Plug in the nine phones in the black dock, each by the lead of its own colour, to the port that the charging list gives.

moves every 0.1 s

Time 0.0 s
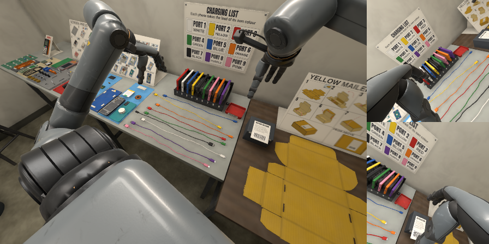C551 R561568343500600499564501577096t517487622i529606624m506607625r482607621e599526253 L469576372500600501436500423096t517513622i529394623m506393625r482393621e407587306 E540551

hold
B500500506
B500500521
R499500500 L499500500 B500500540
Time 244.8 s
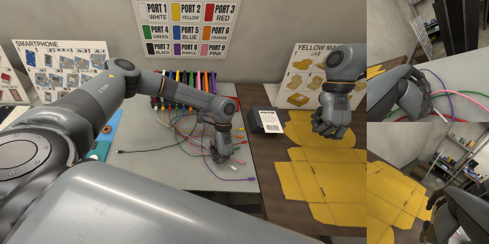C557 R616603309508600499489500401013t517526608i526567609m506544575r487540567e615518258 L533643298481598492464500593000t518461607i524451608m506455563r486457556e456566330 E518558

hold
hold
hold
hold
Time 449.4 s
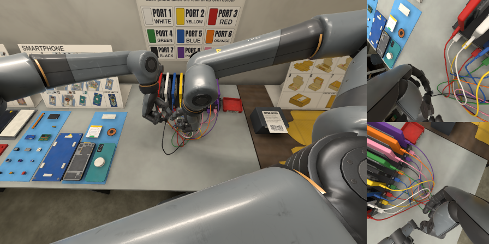C556 R494605323430567523567573490016t517531623i525563625m506562625r487540566e591526316 L485612328566566463574434514000t517466607i525443609m506455564r486457557e410539290 E483556

R500500501 L506502504
L503500502
L502500501
L501500500
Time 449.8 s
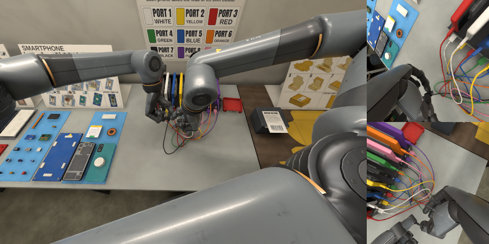C556 R495605323430567523567573490016t517531623i525563625m506562625r487540566e591526316 L487613329566566464574434513000t517466607i525443609m506455564r486457557e412539291 E483556

hold
hold
R498501501500500499500
R497503502
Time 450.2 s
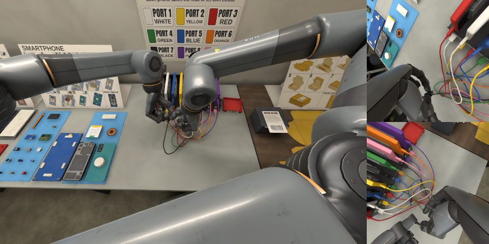C556 R494606323430568523568573490016t517531623i525563625m506562625r487540566e590527316 L487613329566566464574434513000t517466607i525443609m506455564r486457557e412539291 E483556

R494506504501500500500
R491508506502500500500
R490509507
R489509508
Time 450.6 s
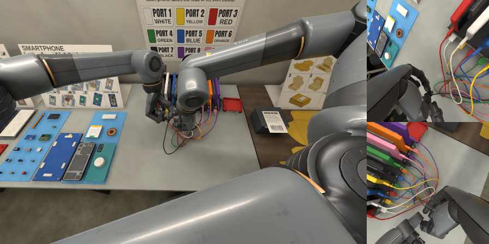C556 R490609326431568524568573491016t517531623i525563625m506562625r487540566e586528319 L487613329566566464574434513000t517466607i525443609m506455564r486457557e412539291 E483556

R491508506
R493506505
R495504504
R497502502
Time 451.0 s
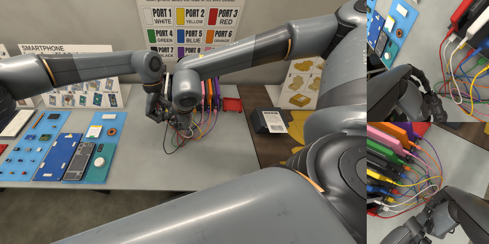C556 R488612328431568524568573491016t517530623i525563625m506562625r487540566e582530322 L487613329566566464574434513000t517466607i525443609m506455564r486457557e412539291 E483556

R499501501
Rt500501501 Li499505497
Lt500495498i499506497
Rt500502500i500496500m500497500 Lt501494498i500507496
Rt500507500i499494500m500495500 Lm500500499
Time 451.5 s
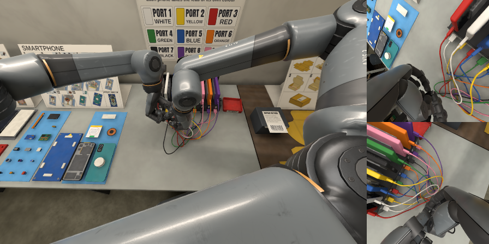C556 R487612328430568524568573491013t516531624i525561625m506561625r487540566e582530322 L487613329566566464574434513000t517466608i525443609m506455564r486457557e412539291 E483556

Ri499494500m500495500 Lr500500499
Rt501506500i499493500m500495500 Lt500496499i500505498
Rt501508499i500498499m500495500 Lt500496498i500505497
Rt501509499m500499500 Lt500495498i500506497
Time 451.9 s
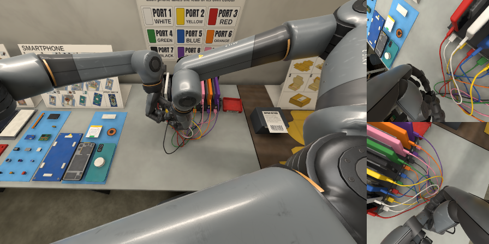C556 R487612328431568524568573491005t516535625i524558625m506556625r487540566e582530322 L487613329566566464574434513000t518466608i525443609m506455563r486457556e412539291 E483556

Rt501508498i500495498m500498499 Lt500493497i499507496
Rt502512496i499491498m500496498r500500498
Rt503517493i499488496m500493496r500500497 Lt500492496i499508495
Rt503518493 Lt500491496i499509495
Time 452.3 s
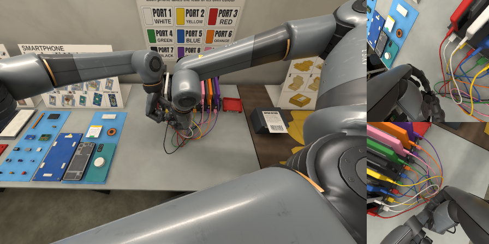C556 R487612328431568524568573491002t515537624i524556625m506555624r487540564e582530322 L487613329566566464574434513000t518466608i525443608m506455563r486457556e412539291 E483556

Ri499489496m500493497r500500497
R500500500m500494497r500500497 Lt500493497i499507497
Lt500498499i500502499
Rr500500497 Lt500501500i500499500
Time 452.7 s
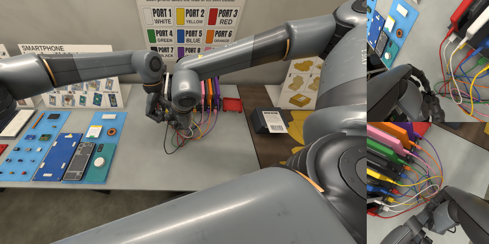C556 R487612328431568524568573491001t515538623i524556625m506554624r487540561e582530322 L487613329566566464574434513001t518467608i525443609m506455563r486457556e412539291 E483556

Rt503515495m500495498 Lt500501500i500498500
Rt503512496i499492497m500496498r500501497 Lt500502500i500498500
Lt499502500i500497500
Lt499504499i500496500
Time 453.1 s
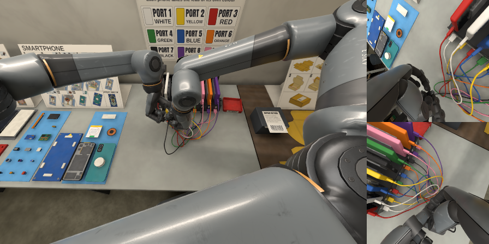C556 R487612328431568524568573491001t515537623i524556625m506555624r487541558e582530322 L487613329566566464574434513005t518469609i525440609m506455563r486457556e412539291 E483556

Rr500501499 Lt499505500
Lt499504499
hold
Lt500502500
hold
hold
Lt499500500
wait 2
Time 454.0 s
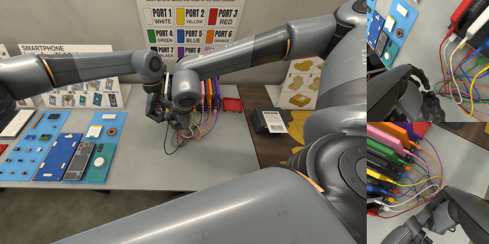C556 R487612328430568524568573491001t515537623i524555625m506555624r487542557e582530322 L487613329566566464574434513010t517473608i525438609m506455563r486457556e412539291 E483556

Rt503518494i499489497m500493497 L498498501t500499500
Rt504523491i499487495m500491495r500501500 L495496503
L490493506
R500500500500500499500t505524490i499487494 L486491507
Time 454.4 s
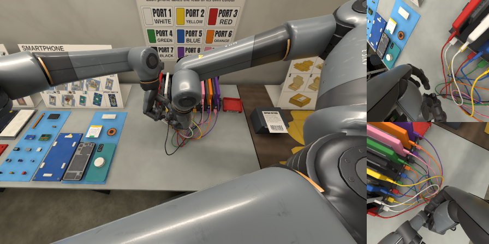C556 R487612328431568524568573491000t515538623i524555625m506554623r486543557e582530322 L484611331566566464574434513009t518472608i525438609m506455563r486457556e411539290 E483556

R502500502500500496500t505523491 L481491506
R505500504499500491500 L478492504499498501500t500499500i500499500m500501505r500501505
R508501507498500485500 L477493501498492505500m500500506
R511502511497500479500 L476494499498486509500m500500506r500501505
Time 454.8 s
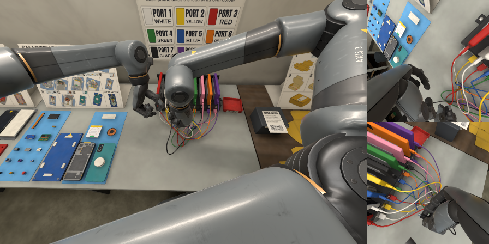C556 R490612330440576523577563490000t515539623i524555625m506554623r486543557e578529324 L476608332566568466575436518009t518472608i525437609m506456567r487458560e407536288 E483556

R514503514497500477500t505524490i499486495m500491496 L476495497498483511500m500500506r500501505
R515504516498500476500t505527488i499484494m500489495 L477496495497481512500m500500505r500501505
R515505517498501476500t506530486i499483493m500488494 L478497493496479513500m500501504r500501504
R514507518498501476500t506531485i499482492m500487493 L478497492496479513500
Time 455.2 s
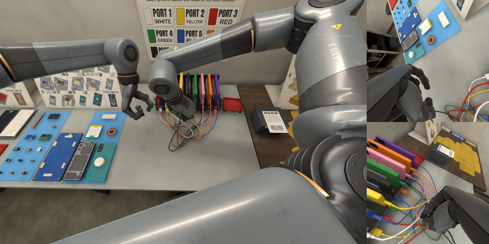C556 R498615338475595519595528487000t514539623i524555625m506553623r486543557e566529328 L464606330559579484576453546008t518471608i525437609m506456574r487460566e403532284 E483556

R513508518497500476500e464503507 L478498491497480513500m500500501
R511509519498500477500 L479499490497480513500
R510509519499501482500 L479499489496479513500
R509509519499500488500 L480499488496479513500e497490494
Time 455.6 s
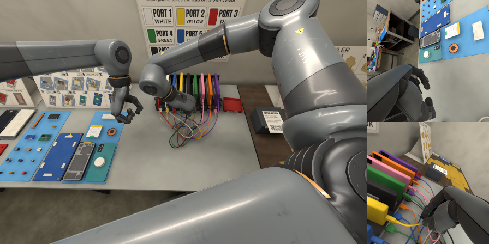C556 R504619346504599515599498486000t514539623i524555625m506553623r486543557e552531331 L454606326545589496564470570008t518471608i525437609m506456575r487460566e400529281 E483556

R508508517499500494500 L480500488496480513500
R506507514500500498500 L481500488496480513500
R503505510 L481500488496480513500
R500503506 L481501488497480513500
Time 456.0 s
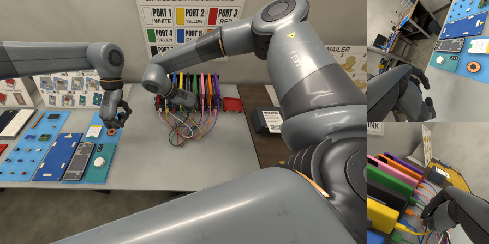C556 R506621351507599515599495487000t514539623i524555625m506553623r486543557e550534331 L445606321527596503544485588008t518471608i525437609m506456575r487460566e398525278 E483556

L480501488497479513500
L480501489496479513500
L481501489496480513500
L481501489496480513500
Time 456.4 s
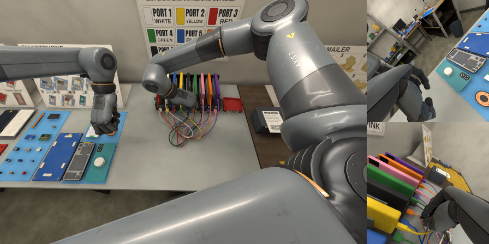C556 R506621352507599515599495487000t514540623i524555625m506553623r486543557e550534331 L436607317507600503516496599008t518471608i525437609m506456575r487460566e396524275 E483556

L481501488497481512500
L480502489497483511500
L480502489498488508500
L481502489499493504500e493496490
